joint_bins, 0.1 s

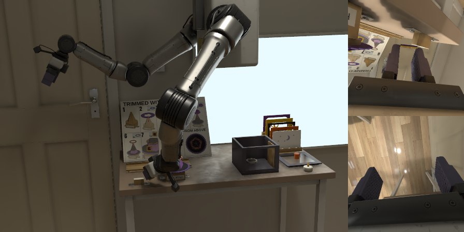R joints 52 -1 -10 72 3 -93 10, 725 -170 410, 50 0 -87, 0 -100 0, 94. L joints 46 35 -121 95 -62 -27 -58, 329 77 52, 40 -73 -56, 84 53 -10, 24. Torso joints 601. Base. Camera 399 1548 628, -11 -97 -23, -99 13 -3

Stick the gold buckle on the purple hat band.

128 128 128 128 128 128 128 255 129 130 129 134 141 125 128 52 128 128 128 128
